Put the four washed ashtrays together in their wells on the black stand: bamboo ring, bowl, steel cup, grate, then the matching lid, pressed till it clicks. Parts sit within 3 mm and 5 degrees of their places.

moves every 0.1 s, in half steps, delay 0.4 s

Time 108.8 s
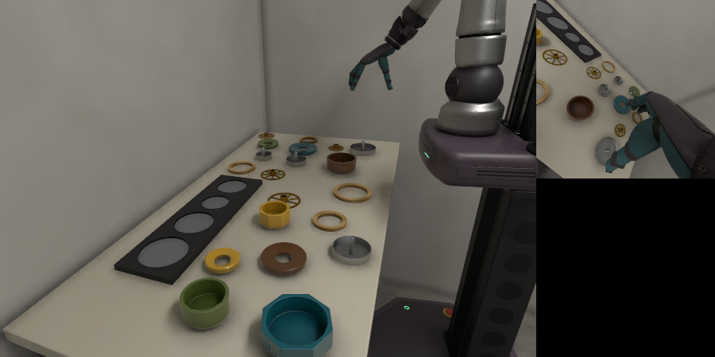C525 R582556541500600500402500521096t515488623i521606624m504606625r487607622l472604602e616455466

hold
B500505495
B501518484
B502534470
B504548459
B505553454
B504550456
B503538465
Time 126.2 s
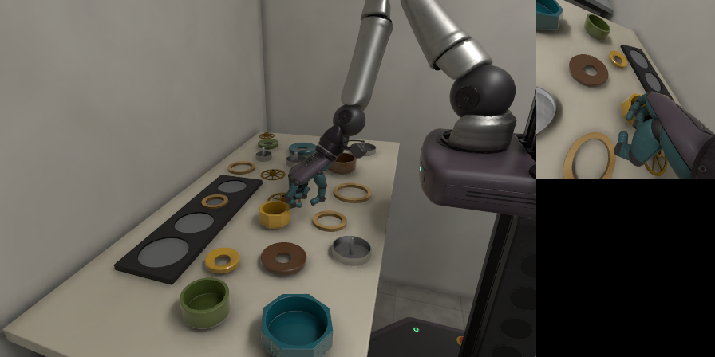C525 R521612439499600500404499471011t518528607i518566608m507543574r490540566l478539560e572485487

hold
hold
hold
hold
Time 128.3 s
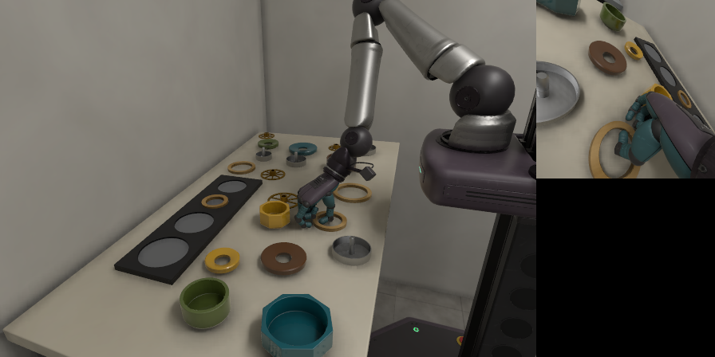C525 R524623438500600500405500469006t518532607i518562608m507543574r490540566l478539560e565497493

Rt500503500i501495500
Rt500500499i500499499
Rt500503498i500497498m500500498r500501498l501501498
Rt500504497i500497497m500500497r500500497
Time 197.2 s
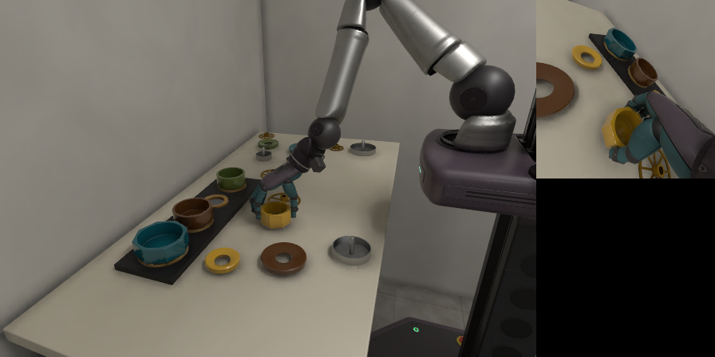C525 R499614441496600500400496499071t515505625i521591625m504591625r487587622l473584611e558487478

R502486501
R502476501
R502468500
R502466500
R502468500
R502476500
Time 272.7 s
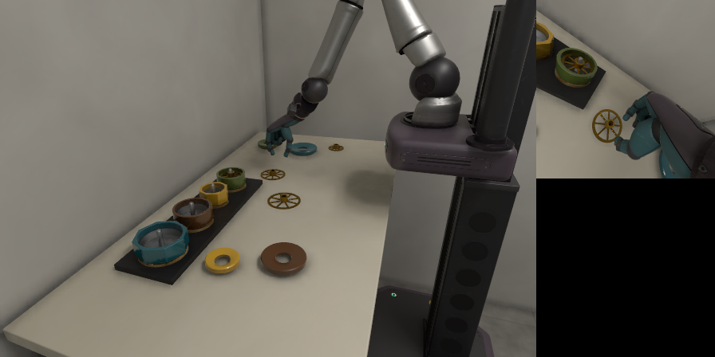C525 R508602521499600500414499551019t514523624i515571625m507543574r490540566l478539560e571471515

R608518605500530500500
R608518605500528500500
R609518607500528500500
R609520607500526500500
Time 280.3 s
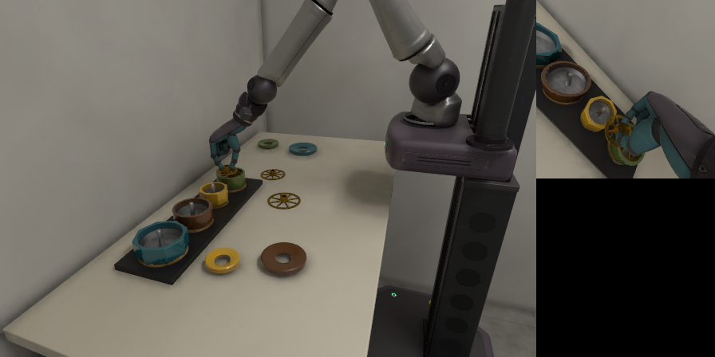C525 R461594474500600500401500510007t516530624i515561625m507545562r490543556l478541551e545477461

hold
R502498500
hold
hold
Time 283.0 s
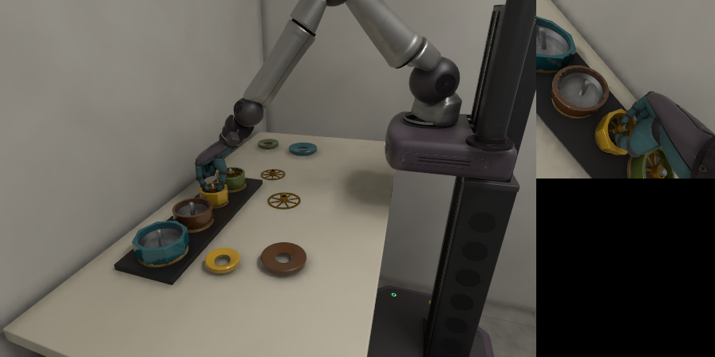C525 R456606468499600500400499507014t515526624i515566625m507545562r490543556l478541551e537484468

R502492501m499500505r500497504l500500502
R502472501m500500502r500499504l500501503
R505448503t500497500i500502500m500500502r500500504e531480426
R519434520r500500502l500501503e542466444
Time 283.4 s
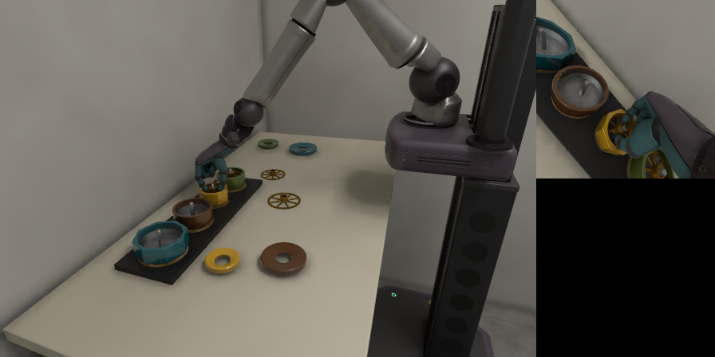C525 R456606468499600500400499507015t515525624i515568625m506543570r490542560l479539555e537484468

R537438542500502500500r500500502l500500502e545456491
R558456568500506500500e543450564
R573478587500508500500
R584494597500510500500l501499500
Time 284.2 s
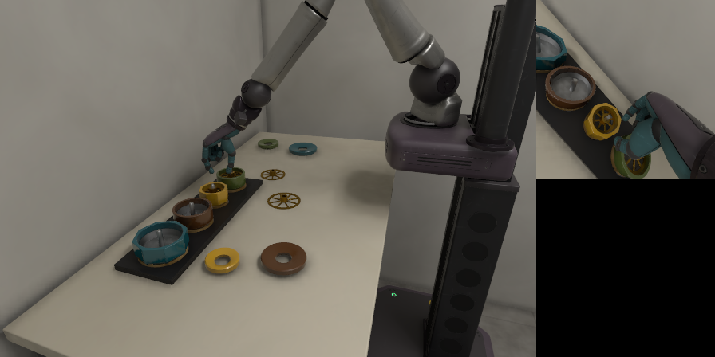C525 R464596478500600500401500510019t515523624i516570625m506543574r490540566l478540559e547474477

R601522617500512500500
R598536614500512500500
R590554605500510500500
R575566586e547558624
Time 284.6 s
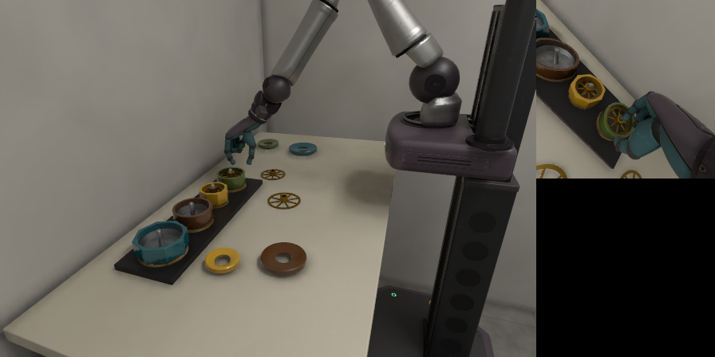C525 R478597495500600500401500516019t515523624i516570625m506543574r490540566l479539559e557472501

R552570559e527566607
R531560534500502500500e511560578
R514538515500502500500
hold
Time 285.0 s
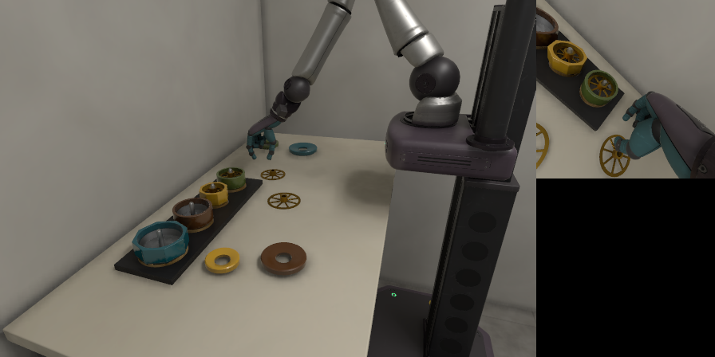C525 R494604514500600501403500523019t515523624i516570625m506543574r490540566l479539559e566477521

hold
hold
hold
hold
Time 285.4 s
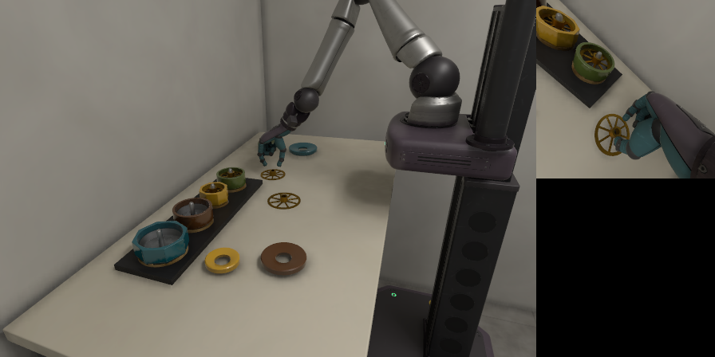C525 R498612518500600500403500524019t515523624i516570625m506543574r490540566l479539559e567484531

R502512500
R502524500
R502532500
R502528500
R502520500
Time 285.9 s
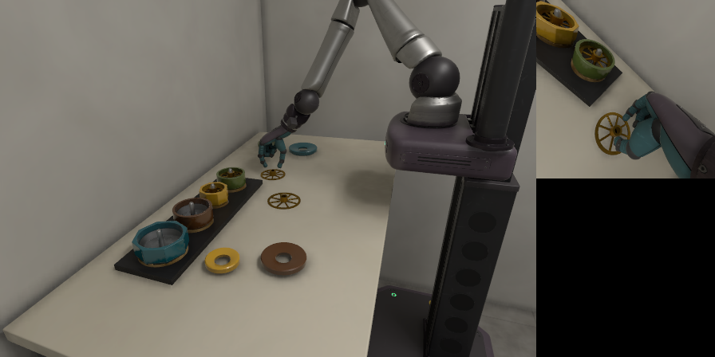C525 R498613518500600500403500524019t515523624i516570625m506543574r490540566l479539559e567485531

hold
hold
Rt500504500i499496500
R502498500
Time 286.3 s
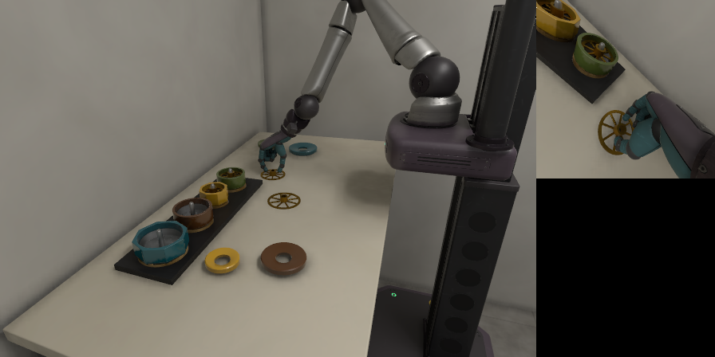C525 R498617518500600500403500524019t515523624i516570625m506543574r490540566l479539559e565489534

hold
Rt500503500i500496500
Rt500503500i501496500
Ri501495500
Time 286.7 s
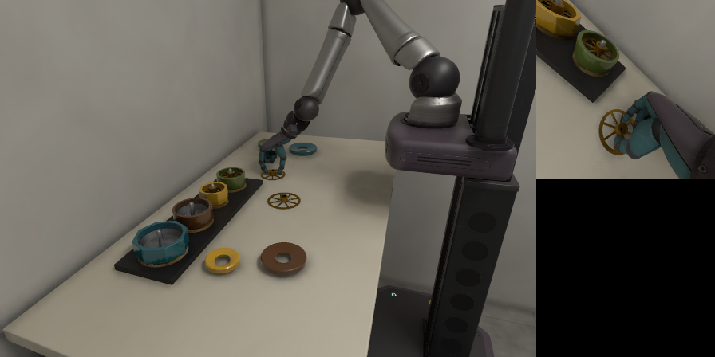C525 R498618518500600500403500524015t515525624i515568625m506543574r490540566l479539559e565490534

Rt500503500i500495500
Rt500503500i500496500
Rt500499500i500499500
Rt500504499i501494498r500500499
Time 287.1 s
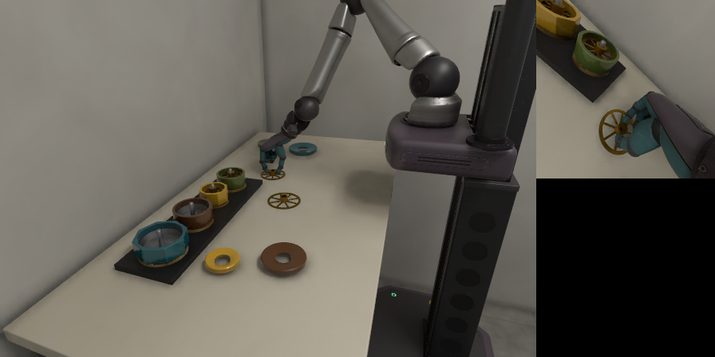C525 R498617518500600500403500524010t515528624i516564625m506543574r490540566l479539559e565490534

Rt501510497i502489496m500500497r500500497l500500498
Rt501514496i502486495l501500497
R502498500t501514496i502488496m500500497r500500497
R502488500m500500497r500500497l501501497
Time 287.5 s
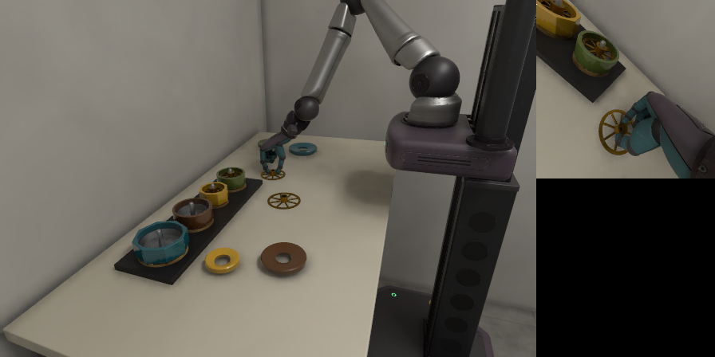C525 R498617518500600500403500524009t515528624i516562626m506543574r490540566l479539559e565490534

R502478500m500500497r500500497
R502464500m500500497r500500497l500500498
R501458498m500500497r500500497l500500498
R502466500
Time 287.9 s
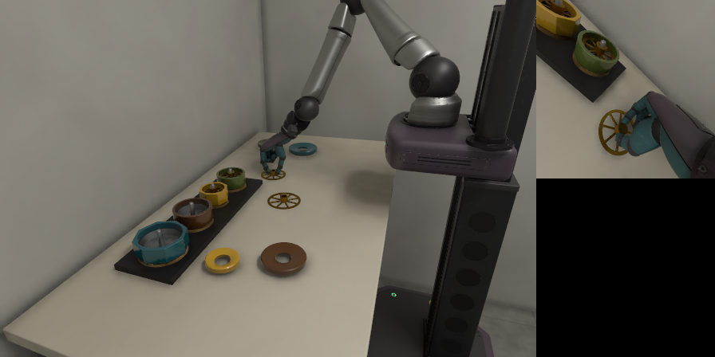C525 R498617518500600500403500524007t515530624i516561625m506543570r490540562l479539556e565489534

R502478500t503513496m500500497r500501497l500501498
hold
hold
Rt502513497m500501498r499501499l500501499
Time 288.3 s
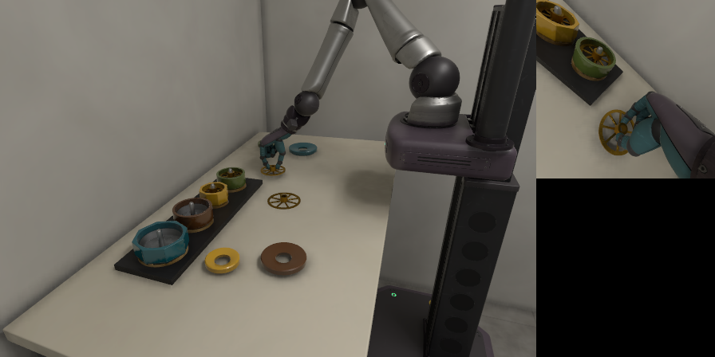C525 R498612518500600500403500524007t514530624i516561625m506543566r490540559l479540553e567484530

hold
hold
Ri501488496m500501499r500502499l500501499
hold
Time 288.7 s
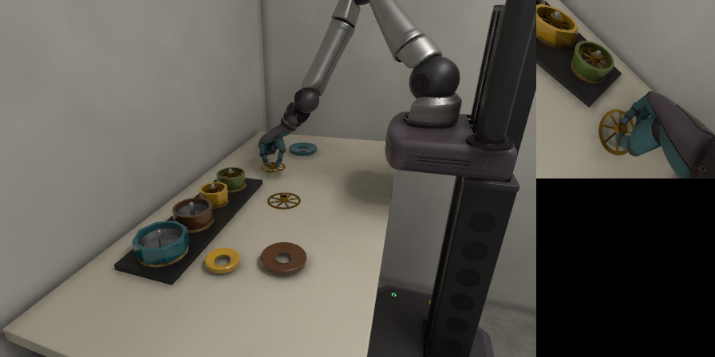C525 R498611518500600500403500524007t515530624i516561625m506544564r490541557l479541552e568483529

hold
hold
R500474498
R496448491
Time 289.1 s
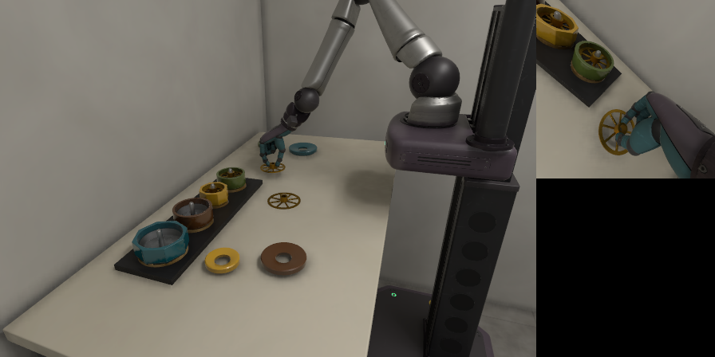C525 R498611518500600500403500524008t515530624i516561625m506545562r490543556l478542551e568483529

R480428468500498500500
R462424439500494500500
R441438412500492500500
R428452394500490500500e450466389
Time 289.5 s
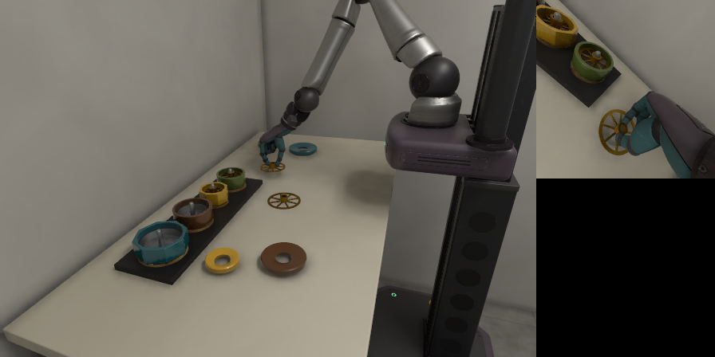C525 R498608518500600500403500524008t515530624i516561625m506545562r490543556l478542551e568481527

R422470383500488500500e441482395
R421480380500486500500e438494398
R420488378500484500500e436502392
R418490378500482502500e438506383
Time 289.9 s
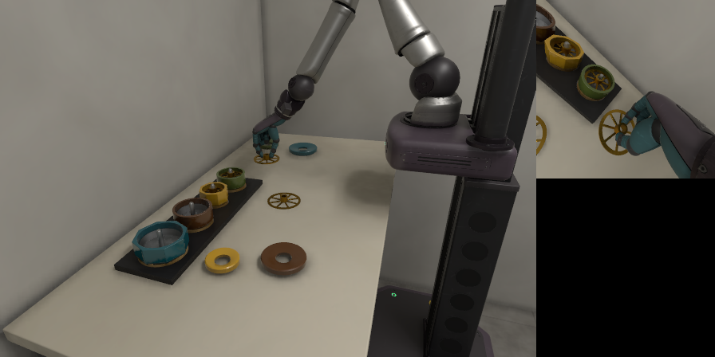C525 R490598507500600500402500521008t515530624i516561625m506545562r490543556l478542551e564472511

R418494378500482502500
R420494378499482502500
R420494378498482500500
R421492380498482500500e464534315
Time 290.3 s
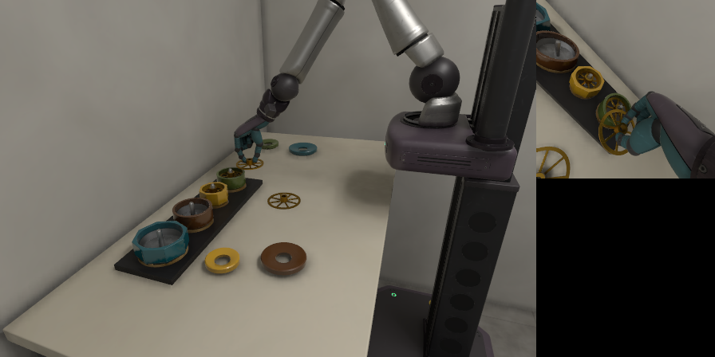C525 R478596489501600500401501513008t515530624i516561625m506545562r490543556l478542551e554471494

R420490378500482502500e475546315
R420490378500484502500e480556338
R423494381500486502500e483564358
R427500388500488502500
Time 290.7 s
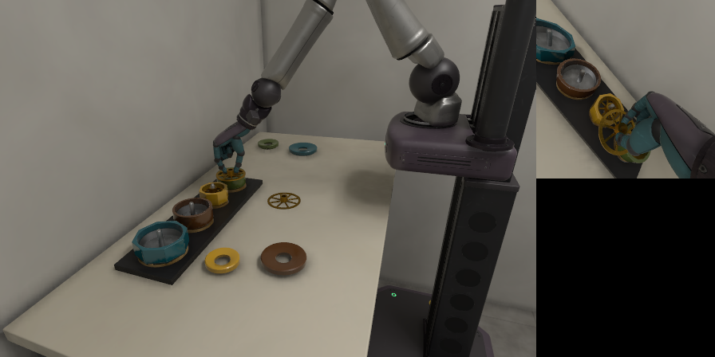C525 R465596470501600499400501504008t515530624i516561625m506545562r490543556l478542551e546475469

R440508406
R455516429500494502500
R473514457
hold
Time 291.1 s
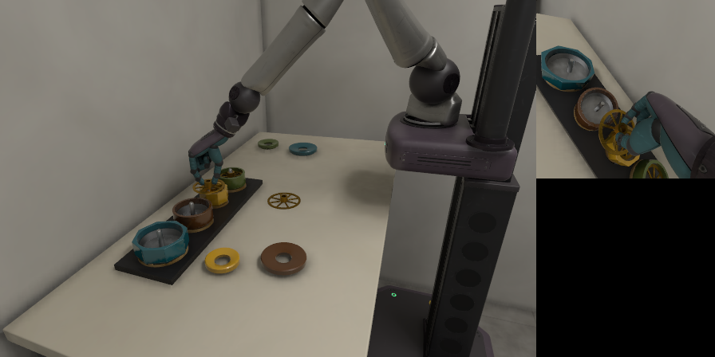C525 R452596452501600499400501496008t515530624i516561625m506545562r490543556l478542551e543484446

hold
hold
hold
R502504501
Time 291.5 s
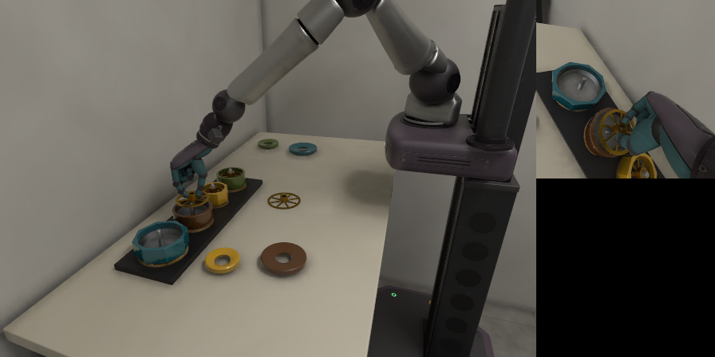C525 R446598442500600500400500493008t515530624i516561625m506545562r490543556l478542551e542490438

R500508502
R500514502
R500516502
R502524500
R502532500
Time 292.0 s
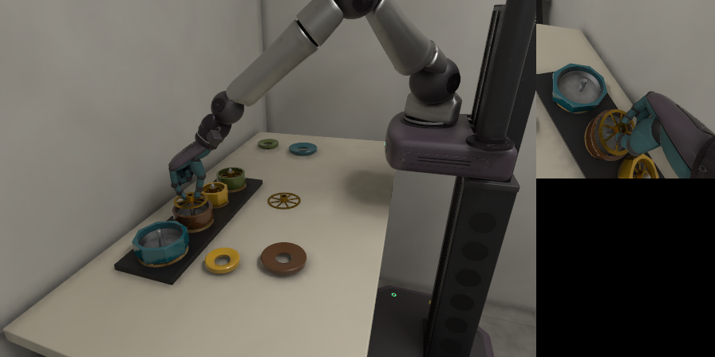C525 R446598442500600500400500493008t515530624i516561625m506545562r490543556l478542551e541491438

R502534501
R502530501
R502520501
hold
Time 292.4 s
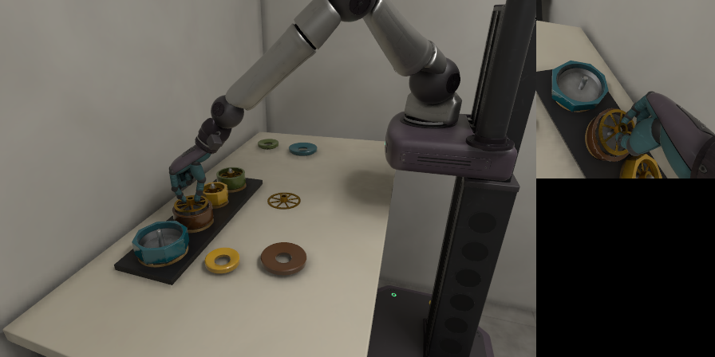C525 R446602442500600500400500493008t515530624i516561625m506545562r490543556l478542551e539492439

hold
hold
Rt501510497i501491498
R504500501t500504499i500497499
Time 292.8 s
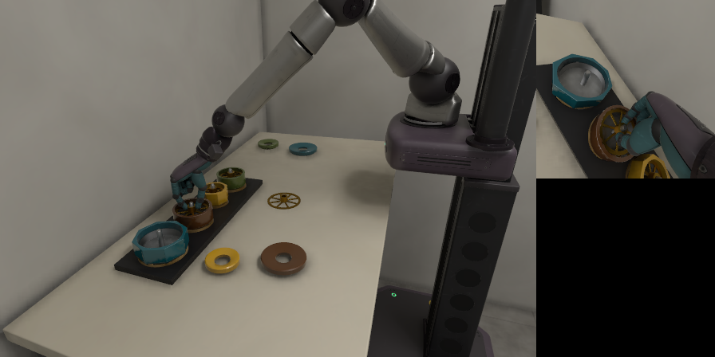C525 R445606442500600500400500493008t515530624i516561625m506545562r490543556l478542551e537494441

R504498501t500499500i500501500
R504494501t500497500i500503500
R502472501t500495500i500504500
R505450503t500499500i500500499
R521440511t500496500i500505500m500500502r500499502l500499501
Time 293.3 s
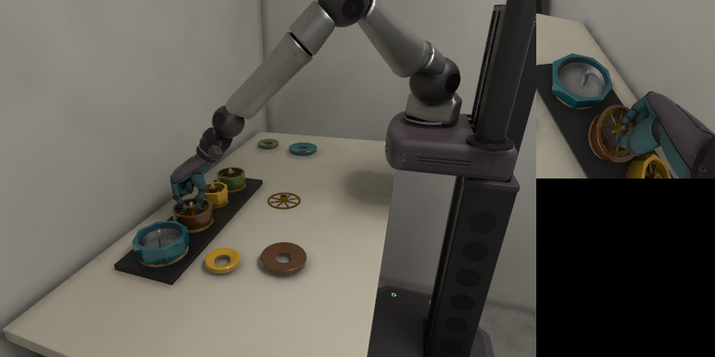C525 R446606442500600500400500493009t515530624i515562625m506545562r490543556l478542551e537494441

R545446522i499505500m500498507r500498504l500498504
R578470538m500499506r500497505l501497504
R604494553500502500500t500498500i500503500m500500506r500499506l501498505
R615514558500502498500m500500502l501500503
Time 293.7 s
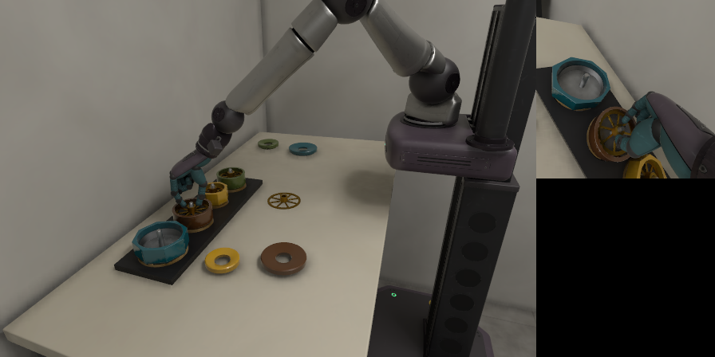C525 R446601442500600500400500493013t515526624i515565625m506545563r490543556l478542551e540491440

R613522556501502498500m500500502r500500504l500500503
R612526553m500500502l500500503
R616530552502502500500m500500502r500500502l500500502
R623532556m500500502
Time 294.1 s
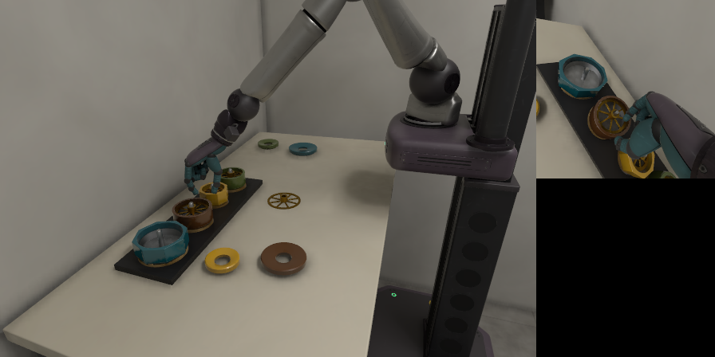C525 R461599450500600499400500494019t515523624i515571625m506544570r490541563l479539557e544480454

R628534559m500500502r500500501l501500501
R630536560m500500502
R627536557498502500500m500500502
R618534553
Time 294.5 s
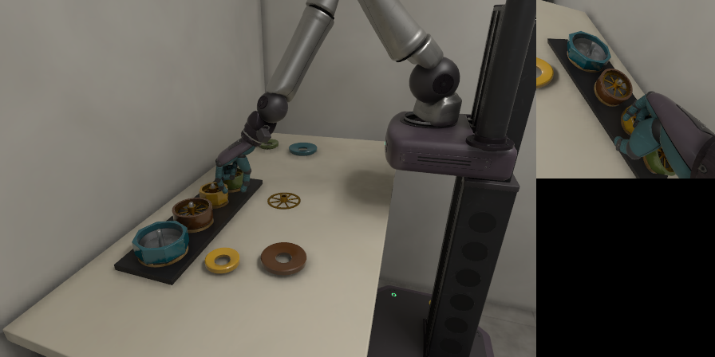C525 R477604458501600501400501495019t515523624i515571625m506544572r490541565l478539559e545476481

R597528544
R572520534
R544512520
hold
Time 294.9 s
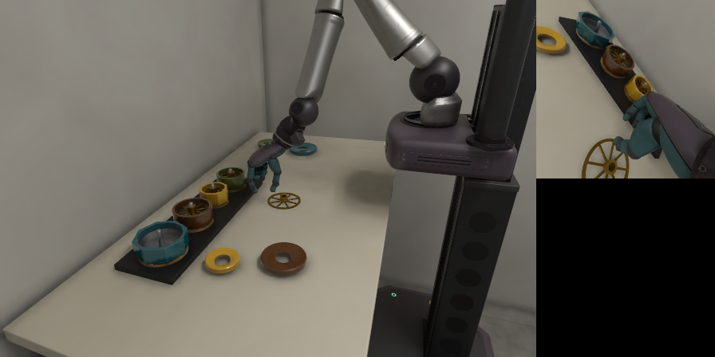C525 R496609467500600501400500496019t515523624i515571625m506544574r490540566l479539560e548478499

hold
R504500501
hold
hold
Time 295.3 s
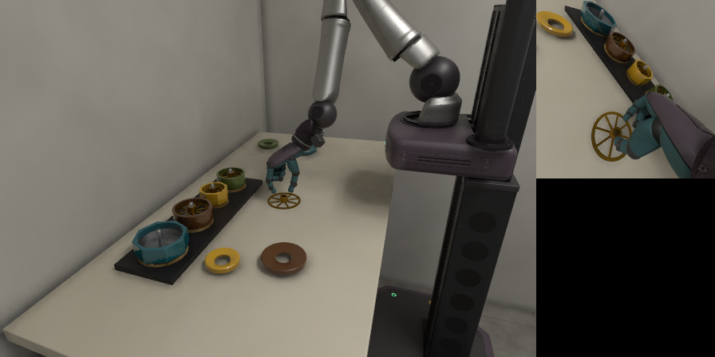C525 R505612471500600500400500496019t515523624i515571625m506544574r490540566l479539560e549480506

hold
R502512501
R502524501
R502530501
R502528501
R502520500
hold
